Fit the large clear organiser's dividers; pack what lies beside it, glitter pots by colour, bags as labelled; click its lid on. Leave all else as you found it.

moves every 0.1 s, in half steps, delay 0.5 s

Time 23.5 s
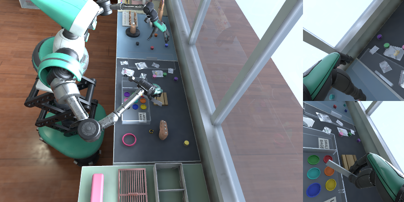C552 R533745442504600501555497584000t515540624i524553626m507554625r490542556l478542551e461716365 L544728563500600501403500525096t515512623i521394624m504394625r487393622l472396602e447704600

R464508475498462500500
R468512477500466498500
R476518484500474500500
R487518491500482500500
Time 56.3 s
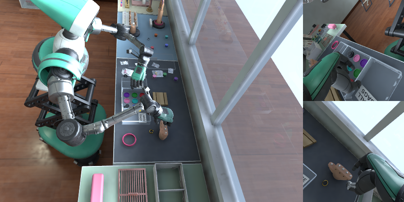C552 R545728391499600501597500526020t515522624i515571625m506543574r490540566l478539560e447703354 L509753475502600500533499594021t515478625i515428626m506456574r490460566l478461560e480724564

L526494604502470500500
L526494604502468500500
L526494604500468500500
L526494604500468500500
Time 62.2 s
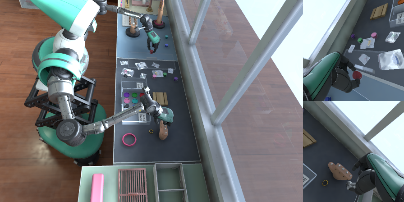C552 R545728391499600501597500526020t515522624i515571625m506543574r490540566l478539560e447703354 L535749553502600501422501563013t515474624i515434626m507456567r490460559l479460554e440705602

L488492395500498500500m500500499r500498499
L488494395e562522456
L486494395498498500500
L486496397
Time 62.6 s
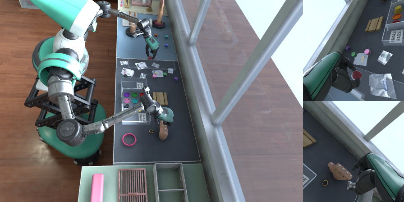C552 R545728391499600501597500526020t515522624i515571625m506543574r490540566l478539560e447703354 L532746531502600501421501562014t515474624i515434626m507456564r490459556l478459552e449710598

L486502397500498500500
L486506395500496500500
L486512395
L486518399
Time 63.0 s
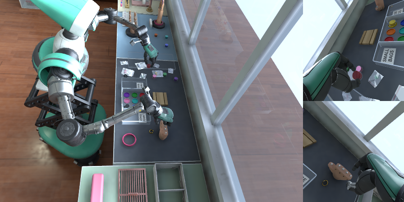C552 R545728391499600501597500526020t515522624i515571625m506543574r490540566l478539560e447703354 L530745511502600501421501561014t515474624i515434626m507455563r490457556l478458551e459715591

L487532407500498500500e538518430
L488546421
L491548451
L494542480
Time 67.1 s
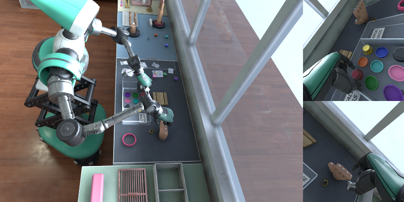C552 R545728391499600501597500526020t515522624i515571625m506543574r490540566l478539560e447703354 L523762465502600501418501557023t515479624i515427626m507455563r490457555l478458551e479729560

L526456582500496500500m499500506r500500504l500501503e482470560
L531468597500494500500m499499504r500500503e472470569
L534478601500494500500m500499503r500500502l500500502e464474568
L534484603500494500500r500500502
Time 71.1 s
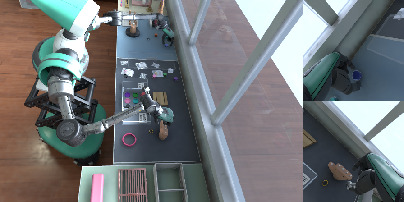C552 R545728391499600501597500526020t515522624i515571625m506543574r490540566l478539560e447703354 L568762599501600501406501535025t515481624i515425626m506457574r490459565l479461560e466714586

Lt500496500i500507500
Lt500496500i500507500
L500496500t500498500i500504499
L497482494t500493498i501508497m500500499r500500499l500500499
L495468484t501488497i502511496m500500497r500500497l500500497
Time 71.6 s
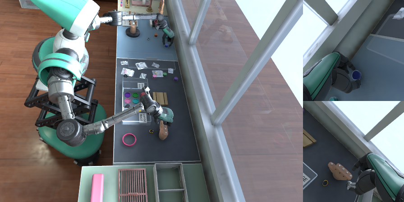C552 R545728391499600501597500526020t515522624i515571625m506543574r490540566l478539560e447703354 L568762599501600501406501535017t515476624i515431626m506457574r490459565l479461560e466714586

L486464455t501487497i502511497l501500497
L475468422i502512497m500500497r500500497
L465476403500502500500t501487497m500500497r500500497l501499498
L462482397m500500497l500500498e458490528
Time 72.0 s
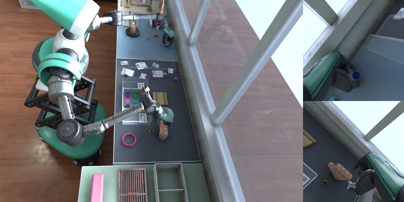C552 R545728391499600501597500526020t515522624i515571625m506543574r490540566l478539560e447703354 L568761599501600501406501535015t515475625i515435626m506457574r490459565l479461560e466713586

L464486395500502500500m500500497r500500497l500500498
L464486395m500500497r500500497l500500498
L464490393498502500500
L464490395m500500497r500499497l500499498
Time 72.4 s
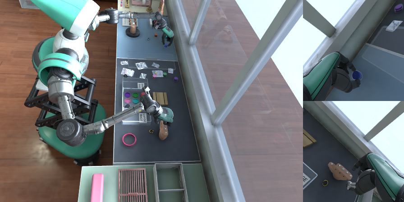C552 R545728391499600501597500526020t515522624i515571625m506543574r490540566l478539560e447703354 L564754585502600501406501535014t515474624i515435626m506456570r490459562l479460556e458713592

L464490395
L464492395500502502500
L464494395500504502500m500499498r499499499l500499499
L464494395
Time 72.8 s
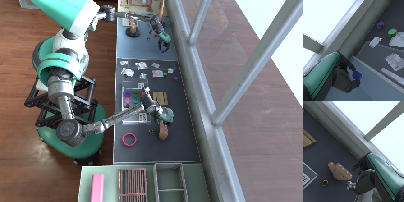C552 R545728391499600501597500526020t515522624i515571625m506543574r490540566l478539560e447703354 L557752565502600502407501536014t515474624i515435626m506456567r490459559l479460554e453712595

L462494395e526508481
L464494395498502500500
L464494395
L462496395
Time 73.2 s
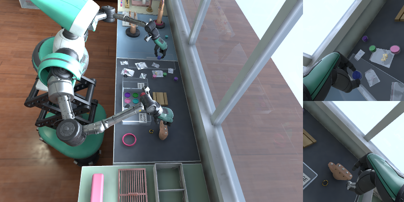C552 R545728391499600501597500526020t515522624i515571625m506543574r490540566l478539560e447703354 L548751540502600502407501537014t515474624i515435626m506456564r490458557l478459552e455713594

L464496395500502500500
L464496395
L464498395500502500500
L462500395500502500500e550514437
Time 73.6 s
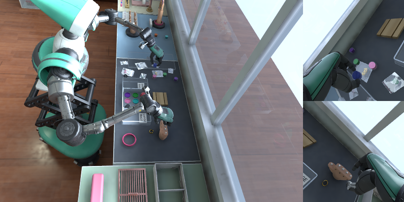C552 R545728391499600501597500526020t515522624i515571625m506543574r490540566l478539560e447703354 L540750517502600501408501538014t515474624i515435626m506455563r490458556l478458552e461716589

L462502395
L464500395500502500500
L464500395
L462504395500502500500
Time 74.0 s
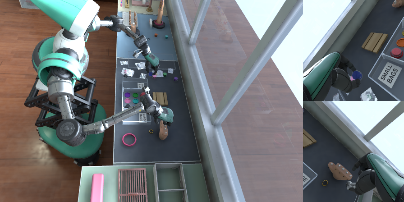C552 R545728391499600501597500526020t515522624i515571625m506543574r490540566l478539560e447703354 L532749495502600501408501539014t515474624i515435626m506455563r490458556l478458552e471721578

L462506395t502488497r500499499l500500499
L462508395498502500500e524504409
L462514397e518502412
L465520407500502500500
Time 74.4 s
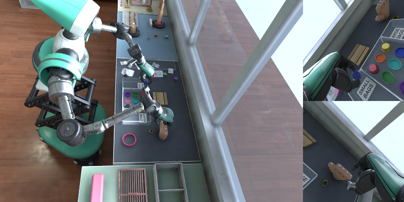C552 R545728391499600501597500526020t515522624i515571625m506543574r490540566l478539560e447703354 L526750475502600501408501540014t515474624i515435626m506455563r490458556l478458552e479724566

L476530436
L487532465
L495522488
hold
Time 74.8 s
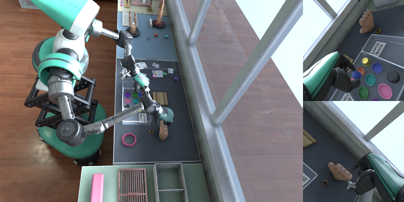C552 R545728391499600501597500526020t515522624i515571625m506543574r490540566l478539560e447703354 L517751452502600501409501541014t515474624i515435626m506455563r490457556l478458551e485726547

hold
hold
L504502500500502500500
L506506501500504500500
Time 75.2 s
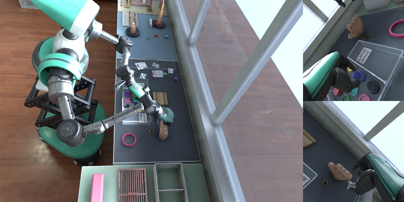C552 R545728391499600501597500526020t515522624i515571625m506543574r490540566l478539560e447703354 L513757440502600501409501542014t516474624i515435626m506455563r490457556l478458551e486728534

L504510502
L502512500
L500512500
L500512500
L500510500
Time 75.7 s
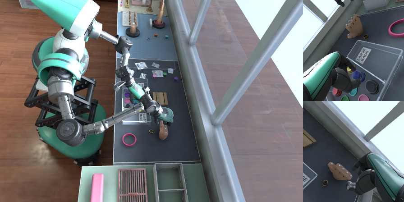C552 R545728391499600501597500526020t515522624i515571625m506543574r490540566l478539560e447703354 L513758440502600501409501543014t516474624i515435626m506455563r490457555l478458551e486728534

L500508502
hold
hold
hold
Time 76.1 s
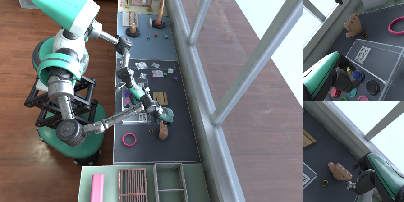C552 R545728391499600501597500526020t515522624i515571625m506543574r490540566l478539560e447703354 L514761440502600501410501544014t516474624i515435626m506455563r490457555l478458551e485729535

Lt501494499i501506499
L500498500t501500500i500501500
Lt500501500i500499500
Lt500502500i500499500
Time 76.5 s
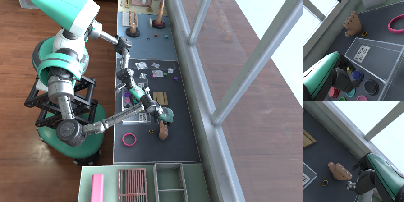C552 R545728391499600501597500526020t515522624i515571625m506543574r490540566l478539560e447703354 L514762440502600501410501544014t516474624i515435626m506455563r490457555l478458551e485730535

Lt499502500i500498500
Lt500503500i500497500
Lt500505500i500493500m500501504r500501504l501501503
Lt500503500m500500506
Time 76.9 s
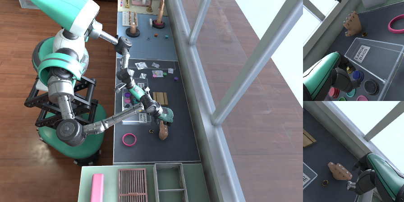C552 R545728391499600501597500526020t515522624i515571625m506543574r490540566l478539560e447703354 L514762440502600501410501544015t516475625i515434626m506455563r490457555l478458551e485730535

Lm500500506r500502507l501502506
Lm500500506r500501504
L498492500t500501500m500501505r500500502l500500503
L498476504m500501504r500500502l500500502
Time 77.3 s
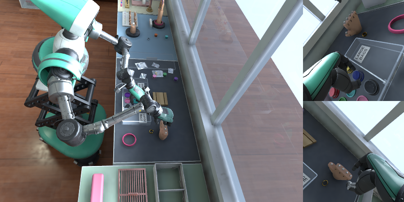C552 R545728391499600501597500526020t515522624i515571625m506543574r490540566l478539560e447703354 L514762440502600501410501544021t516479625i515430626m506456564r490457556l478459551e485730535

L502464520r500500502
L509466553500498500500l500500502e502484546
L516474585500496500500r500500502e495488575
L518480603500494500500l501500501e487492592
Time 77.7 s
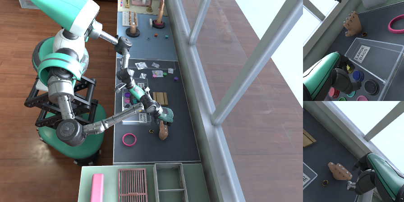C552 R545728391499600501597500526020t515522624i515571625m506543574r490540566l478539560e447703354 L514762440502600501410501544024t516480625i515426626m506456572r490459562l478461557e485730535

L518488609e477494597
L518490609500496502500r500501501e469490595
L518490609500496502500e461486594
L518492609500494500500e454484591
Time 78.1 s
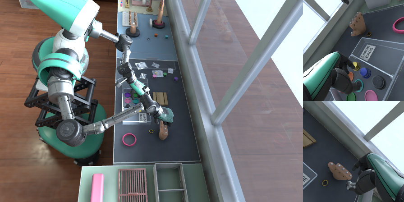C552 R545728391499600501597500526020t515522624i515571625m506543574r490540566l478539560e447703354 L515756448502600501410502543025t516481625i515426626m506457574r490459564l478460559e485728539

L519494611e450480587
L518494609502496500500e446476583
L520492609502496500500
L520494609500496500500
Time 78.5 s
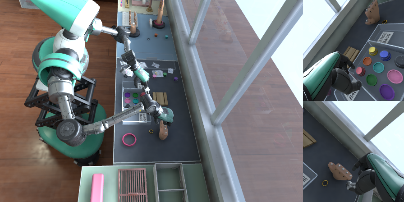C552 R545728391499600501597500526020t515522624i515571625m506543574r490540566l478539560e447703354 L519753471502600501408501540025t516481625i515426626m506457574r490460566l479461559e481726560

L518496609500496500500
L518496609500494500500
L518494609
L519496611500496502500
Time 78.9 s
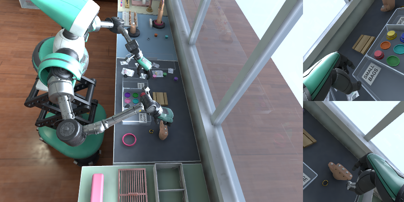C552 R545728391499600501597500526020t515522624i515571625m506543574r490540566l478539560e447703354 L523751494502600501407501536025t516481625i515426626m506457574r490460566l479461559e470722579

L519496611502494500500
L518498609
L518496609500496500500
L518498609500496500500
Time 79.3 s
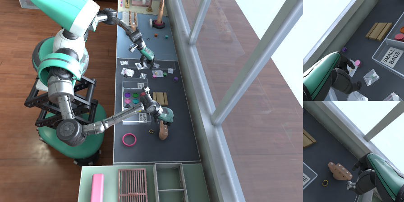C552 R545728391499600501597500526020t515522624i515571625m506543574r490540566l478539560e447703354 L527750518502600500406501533025t516481625i515426626m506457574r490460566l479461559e456715593

L518498609500494500500
L518498609500494500500
L518498609500496500500
L518498609500496500500
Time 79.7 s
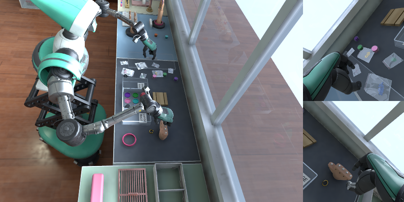C552 R545728391499600501597500526020t515522624i515571625m506543574r490540566l478539560e447703354 L531750541502600501405501530025t516481625i515426626m506457574r490460566l479461559e443707601

L518500609502494500500
L518500609
L518500609500496500500
L518502609500494500500
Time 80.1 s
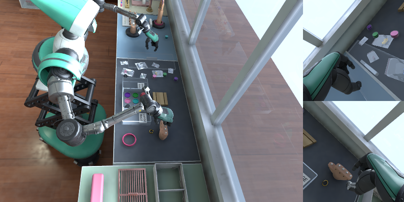C552 R545728391499600501597500526020t515522624i515571625m506543574r490540566l478539560e447703354 L536749567501600500404501527025t516481625i515426626m506457574r490460566l479461559e433700604

L518502609e524506496
L518502609502496500500e531512493
L520502609502494500500e539520488
L518510607
